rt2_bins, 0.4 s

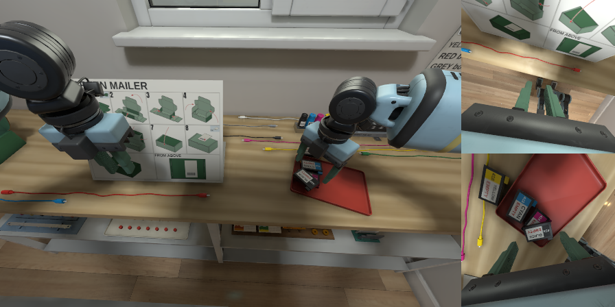R 515 -219 83, -1 0 -100, -82 -58 1, 84. L 426 246 176, 1 -1 -100, 3 -100 1, 26. Base. Camera 221 3 455, 67 3 -74, 4 -100 0

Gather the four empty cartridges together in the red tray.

0 128 127 95 128 128 128 60 128 128 128 128 128 128 195 128 128 128
